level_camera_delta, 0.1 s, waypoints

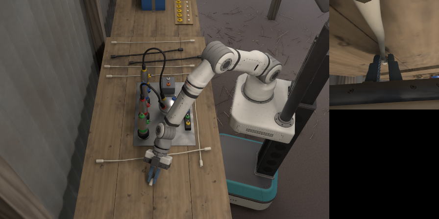R -52 1184 574, -26 72 -64, 93 0 -38, 14. Base. Camera 2057, 0 77 63, 100 0 0

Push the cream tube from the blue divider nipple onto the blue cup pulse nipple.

R520450520494507494486 B499500500
